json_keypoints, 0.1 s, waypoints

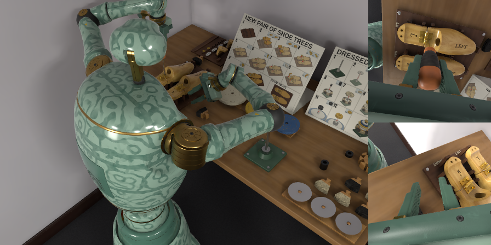R 376 116 961, -51 60 -62, 31 80 51, 33. L 410 362 1076, 1 0 -100, 99 10 1, 29. Base. Camera -345 -805 1982, 41 57 -71, 77 -63 -6
{"right": {"points": [437.4, 44.8, 1034.9, 367.7, 95.2, 947.1, 384.0, 137.4, 974.3]}, "left": {"points": [409.1, 361.4, 1196.3, 434.2, 364.1, 1076.4, 385.6, 359.0, 1076.1]}, "base": [0.0, 0.0, 0.000]}

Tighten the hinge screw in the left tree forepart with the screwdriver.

{"right": {"points": [438.1, 44.8, 1034.7, 368.3, 95.1, 947.0, 384.6, 137.3, 974.1]}, "left": {"points": [408.8, 361.6, 1194.8, 426.6, 352.5, 1074.9, 392.1, 370.5, 1074.7]}, "base": [-0.1, -0.4, 0.001]}
